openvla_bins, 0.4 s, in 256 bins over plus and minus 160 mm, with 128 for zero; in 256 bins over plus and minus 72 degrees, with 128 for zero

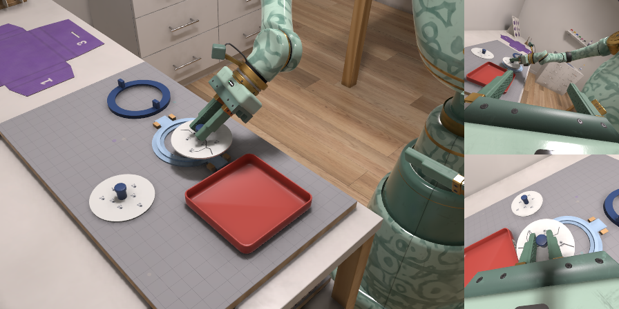R -62 -48 935, -70 69 17, -42 -59 69, 20. L 284 -36 654, -62 -46 64, 72 -66 23, 110. Camera 671, -1 -75 -66

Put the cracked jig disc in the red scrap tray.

172 171 79 128 112 114 0 128 128 128 128 128 128 255
